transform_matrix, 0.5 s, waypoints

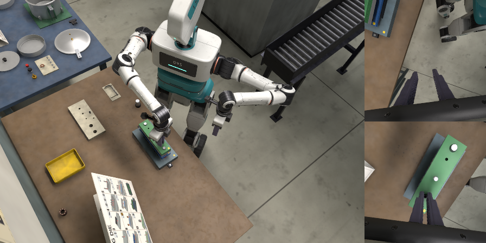R 490 68 131, 0 0 -100, -99 16 0, 8. L 330 300 182, 0 0 -100, -100 1 0, 40. Base. Camera 1100 339 1453, -50 -14 -86, -39 92 7
right matrix: -0.160 -0.987 -0.001 0.490 -0.987 0.160 0.002 0.068 -0.002 0.001 -1.000 0.131; gripper: 0.008
left matrix: -0.014 -1.000 0.003 0.330 -1.000 0.014 0.001 0.300 -0.001 -0.003 -1.000 0.182; gripper: 0.040
base: 0.000 0.000 0.000

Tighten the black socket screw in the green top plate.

right matrix: -0.255 -0.967 -0.001 0.490 -0.967 0.255 0.001 0.068 -0.001 0.001 -1.000 0.132; gripper: 0.023
left matrix: -0.014 -1.000 0.004 0.331 -1.000 0.014 0.001 0.300 -0.001 -0.004 -1.000 0.182
base: 0.000 0.000 0.001
